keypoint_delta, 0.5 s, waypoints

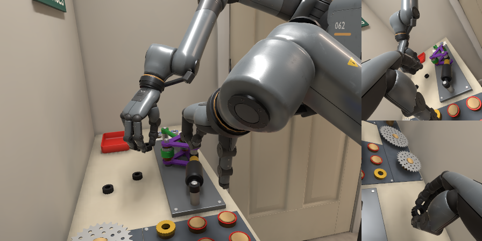R -100 257 611, 1 100 0, -59 0 -81, 21, tips 17 24 123, 25 61 125, 6 61 124, -14 43 56. L 36 205 424, -12 94 31, 35 34 -87, 96, tips 17 13 122, 29 -106 123, 6 -107 125, -13 -40 67. Base. Camera 395, -2 31 95, 100 5 0

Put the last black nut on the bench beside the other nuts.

R489500492496500484503500517t501513497i500493498m500495498r500500500 L500500500t500500500r500500500 B500500500
